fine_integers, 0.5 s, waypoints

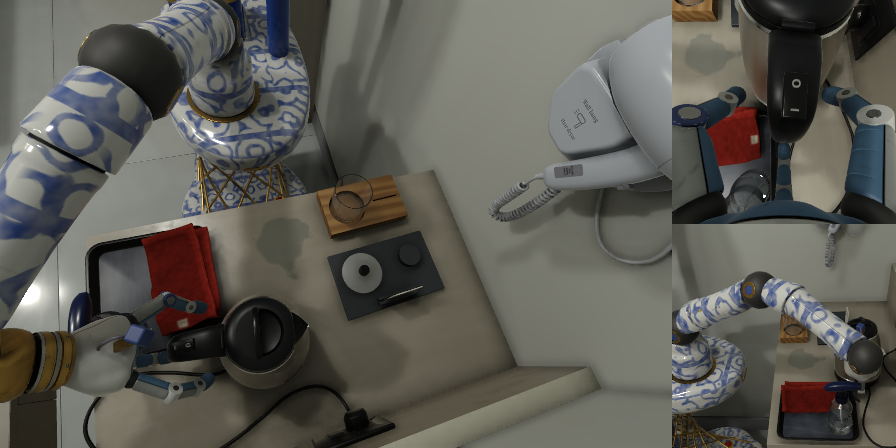R 602 -114 121, 7 69 -72, 87 -39 -29, 95, tips 0 -55 147, 48 28 147, -48 28 147. Base. Camera 659 7 673, -33 23 -92, 26 96 14
60200,-11417,12132,-21360,-12245,-5698,9469,0,-5541,14660,4778,2795,14681,-4788,2763,14684,0,0,0

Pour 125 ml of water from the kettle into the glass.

60206,-11426,12147,-21366,-12246,-5693,5575,0,-2005,14878,2769,1626,15018,-4488,2663,14684,4,-15,-1
